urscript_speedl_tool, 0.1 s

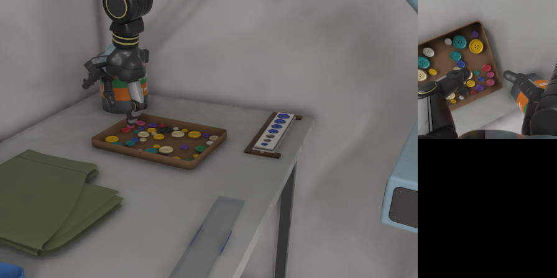R -218 404 1062, -16 97 18, -65 -24 72, 64, tips 0 -46 172, 30 125 157, 0 42 172, -30 125 157. Base. Camera 479, 0 42 91, 100 0 0

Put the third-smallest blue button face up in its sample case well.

speedl(in_tool([0.002, -0.123, -0.003, 0.51, 0.02, -0.06]), a=5)
rq_move(176)
set_thumb([0.000, 0.035, -0.033])
set_index([0.000, 0.000, 0.000])
set_middle([0.000, -0.031, -0.025])
set_ring([0.000, 0.000, 0.000])
set_base([0.000, 0.000, 0.00])
